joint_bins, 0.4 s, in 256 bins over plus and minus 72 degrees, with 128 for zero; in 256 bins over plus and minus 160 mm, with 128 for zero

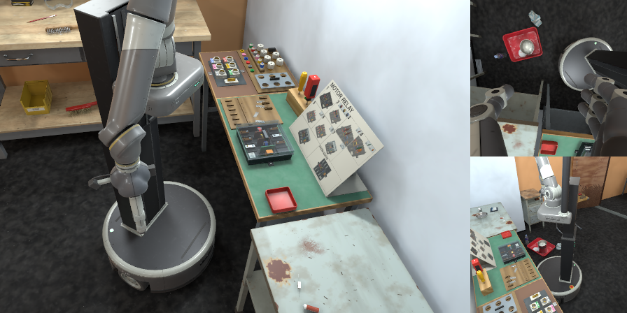R joints 36 28 -30 128 18 35 125, 243 -372 236, 0 0 -100, -74 67 0, 124, tips 0 -76 176, 30 71 178, 0 71 178, -30 71 178. Torso joints 921. Base. Camera 702 -803 1081, -26 65 -72, 89 45 9

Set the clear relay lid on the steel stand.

118 124 151 138 115 113 98 161 128 135 127 128 116 128 128 116 128 128 116 128 129 128 128 128
